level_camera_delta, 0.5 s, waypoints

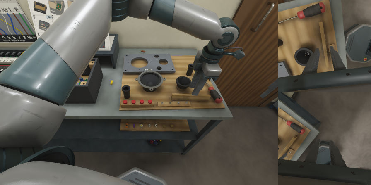R 461 344 261, 0 100 0, 50 0 -86, 32. L 254 432 382, 0 100 0, -5 0 -100, 35. Base. Camera 1323, 0 77 64, 100 0 0

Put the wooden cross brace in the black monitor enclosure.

R500500500 L501550501 B500500500
